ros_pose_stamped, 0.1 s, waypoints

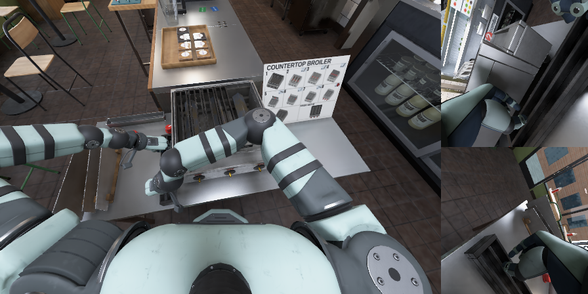R 257 220 819, 24 -6 -97, -16 98 -10, 4, tips 13 27 104, 13 52 105, 5 37 63, -8 34 55. L 426 247 819, 25 5 -97, -19 98 0, 4, tips 13 -27 104, 13 -52 105, 6 -36 63, -8 -34 56. Base. Head 0 60. Camera 120 3 1388, 49 0 -87, 0 -100 0
right_pose: {position: {x: 0.2568, y: 0.2200, z: 0.8192}, orientation: {x: -0.086, y: 0.988, z: -0.041, w: 0.120}}
right_gripper: {position: 0.0044}
right_thumb: {thumb_x: 0.0125, thumb_y: 0.0271, thumb_z: 0.1043}
right_index: {index_x: 0.0129, index_y: 0.0516, index_z: 0.1051}
right_middle: {middle_x: 0.0053, middle_y: 0.0366, middle_z: 0.0626}
right_ring: {ring_x: -0.0083, ring_y: 0.0339, ring_z: 0.0553}
left_pose: {position: {x: 0.4264, y: 0.2472, z: 0.8186}, orientation: {x: -0.097, y: 0.987, z: 0.012, w: 0.126}}
left_gripper: {position: 0.0044}
left_thumb: {thumb_x: 0.0130, thumb_y: -0.0270, thumb_z: 0.1042}
left_index: {index_x: 0.0133, index_y: -0.0517, index_z: 0.1051}
left_middle: {middle_x: 0.0057, middle_y: -0.0362, middle_z: 0.0625}
left_ring: {ring_x: -0.0081, ring_y: -0.0338, ring_z: 0.0557}
base: {forward: 0.0000, left: 0.0000, turn_left: 0.000}
head: {pan: 0.002, tilt: 1.051}

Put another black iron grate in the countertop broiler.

right_pose: {position: {x: 0.2564, y: 0.2190, z: 0.7973}, orientation: {x: -0.086, y: 0.988, z: -0.042, w: 0.117}}
right_gripper: {position: 0.0046}
right_thumb: {thumb_x: 0.0127, thumb_y: 0.0266, thumb_z: 0.1041}
right_index: {index_x: 0.0126, index_y: 0.0520, index_z: 0.1052}
right_middle: {middle_x: 0.0052, middle_y: 0.0364, middle_z: 0.0622}
right_ring: {ring_x: -0.0082, ring_y: 0.0341, ring_z: 0.0551}
left_pose: {position: {x: 0.4262, y: 0.2484, z: 0.7974}, orientation: {x: -0.101, y: 0.987, z: 0.011, w: 0.125}}
left_gripper: {position: 0.0036}
left_thumb: {thumb_x: 0.0130, thumb_y: -0.0268, thumb_z: 0.1042}
left_index: {index_x: 0.0133, index_y: -0.0519, index_z: 0.1052}
left_ring: {ring_x: -0.0081, ring_y: -0.0338, ring_z: 0.0558}
base: {forward: -0.0003, left: -0.0007, turn_left: 0.000}
head: {pan: 0.014, tilt: 1.041}
